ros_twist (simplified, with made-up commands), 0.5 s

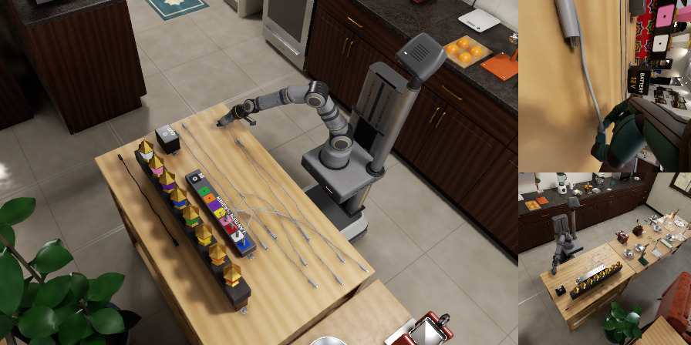R 413 -435 17, -12 -66 -75, 99 -5 -11, 3, tips 14 27 90, 16 48 92, 5 37 54. Base. Camera 1118 746 1444, -38 -47 -80, -82 57 5

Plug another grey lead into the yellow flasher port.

twist: {linear: {x: 0.088, y: 0.145, z: 0.120}, angular: {x: 0.60, y: -0.12, z: -0.09}}
gripper: {position: 0.000}
thumb: {thumb_x: 0.000, thumb_y: 0.000, thumb_z: 0.000}
index: {index_x: 0.000, index_y: 0.000, index_z: 0.000}
middle: {middle_x: 0.000, middle_y: 0.000, middle_z: 0.000}
cmd_vel: {linear: {x: 0.000, y: 0.000}, angular: {z: 0.000}}
